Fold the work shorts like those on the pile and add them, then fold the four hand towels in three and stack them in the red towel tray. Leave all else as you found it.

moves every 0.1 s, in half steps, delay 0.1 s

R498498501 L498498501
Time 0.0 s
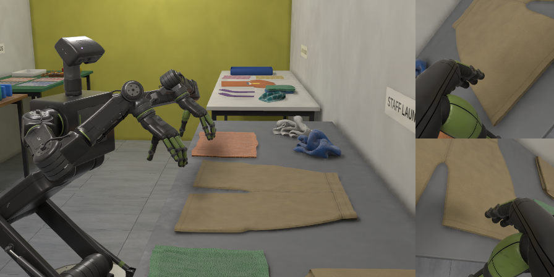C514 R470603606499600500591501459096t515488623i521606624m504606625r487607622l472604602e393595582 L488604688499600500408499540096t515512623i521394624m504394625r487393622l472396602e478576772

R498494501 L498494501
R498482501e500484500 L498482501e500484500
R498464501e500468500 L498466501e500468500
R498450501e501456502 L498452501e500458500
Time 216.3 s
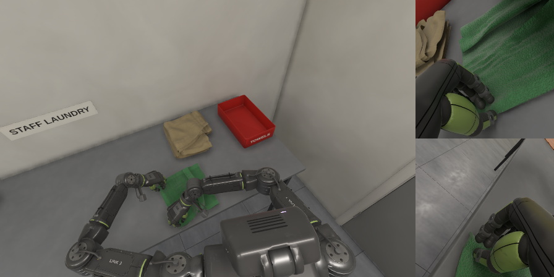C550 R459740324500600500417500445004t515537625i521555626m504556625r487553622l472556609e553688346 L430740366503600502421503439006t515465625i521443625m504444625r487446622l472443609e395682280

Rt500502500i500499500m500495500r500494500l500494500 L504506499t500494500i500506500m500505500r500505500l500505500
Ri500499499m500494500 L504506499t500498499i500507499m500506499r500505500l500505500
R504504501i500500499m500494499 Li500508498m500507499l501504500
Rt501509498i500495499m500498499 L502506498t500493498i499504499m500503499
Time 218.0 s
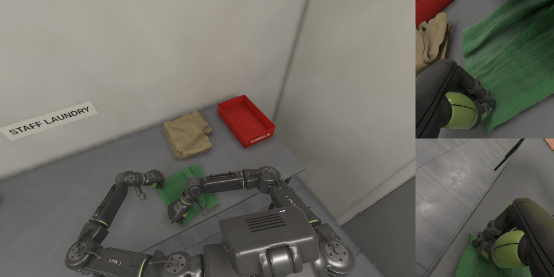C550 R460736325500600500417500445000t513547623i523548625m504550625r487547622l472549609e554687347 L431737367503600501421503439000t514452622i521448626m504451624r487453622l473451609e395681280

R508462498 L506462499
R506470499 L504470499t504478489i498517493m501506497r500498500l500499500
R504480499t503507498i498497498m500497499r500504500l500504500 L504480499r500496500l500496500
R502490500 L504488499t504480490i498516493
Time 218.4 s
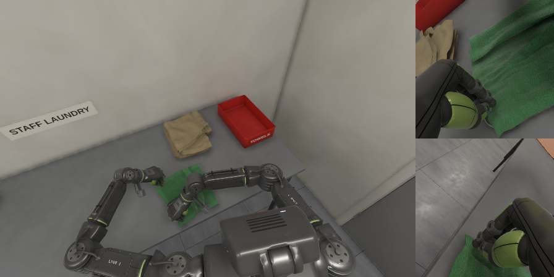C550 R461730325500600500417500445000t514547623i523549625m504550625r487547622l472550609e555684348 L432730367503600501421503439000t514452622i523449626m505451625r487451622l473450609e395680281

Rt502507498i498496498m500498499 Lt503487494i497511495m500504498r500498500
Rt503515494i498490496m500495498 Lt500498499i498503498m499500500
Rt502509496i499493497m500497498 Lt500497498i498505498
Rt501501499i499497499m500499499 Lt500502500i499502500m499499501
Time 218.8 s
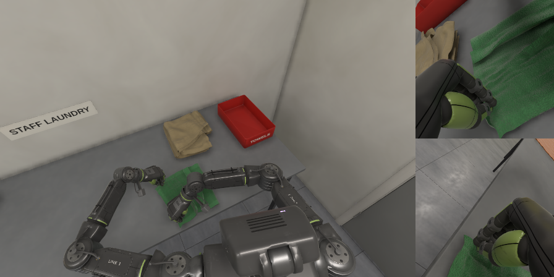C550 R461730325500600500417500445000t513547623i522551626m504550626r487551622l472553609e555683348 L432730367503600501421503439000t514453623i523448626m504450625r487449622l473447609e395680281

Rt501497500i500499500m500500499
Rt501499500i500498500
Rt501501499
Rt501501499i500498499r500501500 Li500502499
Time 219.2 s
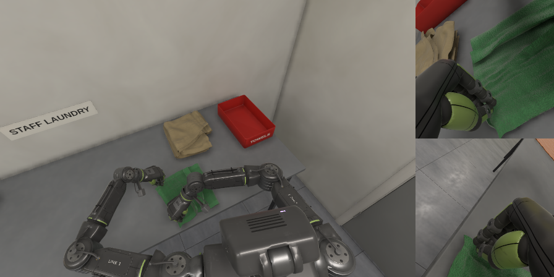C550 R461730325500600500417500445000t514544623i522551626m503551625r487551622l472553609e554683348 L432730367503600501421503439000t514455623i522448626m503450625r487449622l473447609e395680281

Rt501495500i501504500m500505501r500506500l500505500 L502498500t500506501i500495501m499494501r500495500l499495501
Rt500484501i501514501m499515501r500510500l499510501 Lt500517501i501487501m499489501r500490500l499488501
R502500500t500478501i500520501m499518501r500521501l501515500 L502500500t500524501i501485500m500481501r500479501l500481500
Rt500482501i500517500m500512500r500516500l500515500 L504500499500502502500i500484500m501487500r500484500
